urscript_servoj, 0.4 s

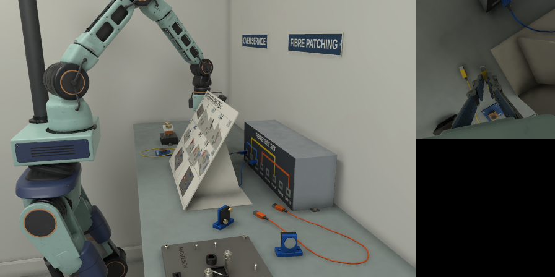R joints -28 38 -5 103 1 40 41, 480 192 62, -1 -5 -100, -29 -95 5, 12. Torso joints 407. Base. Camera 226 -1198 460, 19 95 -27, 98 -20 -1
servoj([-0.4897, 0.6691, -0.0796, 1.7962, 0.0138, 0.7037, 0.7142])
rq_move(233)
set_torso([0.407])
set_base([0.000, 0.000, 0.0000])

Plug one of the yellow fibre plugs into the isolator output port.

servoj([-0.5757, 0.4224, -0.0866, 1.9664, -0.0025, 0.7926, 0.7901])
rq_move(255)
